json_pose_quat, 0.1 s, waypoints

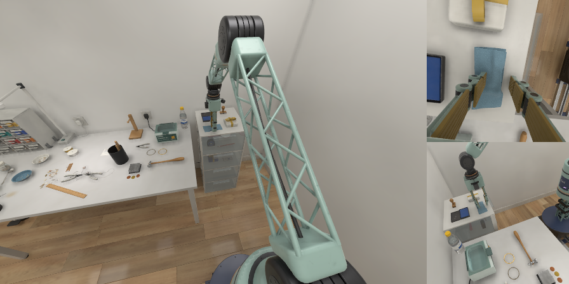R 961 22 162, -4 0 -100, -100 0 4, 54. Camera 62 194 829, 73 -14 -67, -19 -98 0
{"arm": {"position": [0.961, 0.022, 0.162], "rotation": [0.014, 0.708, -0.705, -0.016], "gripper": 0.054}}

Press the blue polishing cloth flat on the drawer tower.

{"arm": {"position": [0.964, 0.022, 0.214], "rotation": [0.014, 0.708, -0.705, -0.017]}}
